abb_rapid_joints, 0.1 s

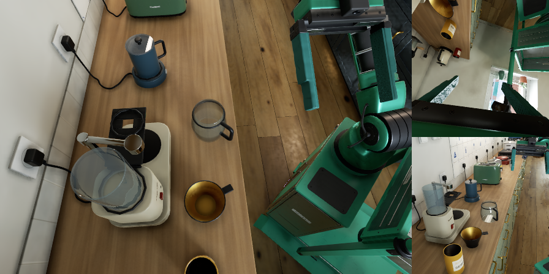R joints -143 -65 -43 108 8 68 125, 423 233 386, -69 60 -41, -63 -78 -9, 128. Camera 445 554 697, 31 -33 -89, -75 -66 -2
MoveAbsJ [-143.4,-64.6,-43.5,108.3,8.1,68.3,125.0], vmax, fine, tool0;
g_MoveTo 128.0;

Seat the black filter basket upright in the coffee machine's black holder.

MoveAbsJ [-143.4,-64.7,-43.4,108.5,8.1,68.2,125.0], vmax, fine, tool0;
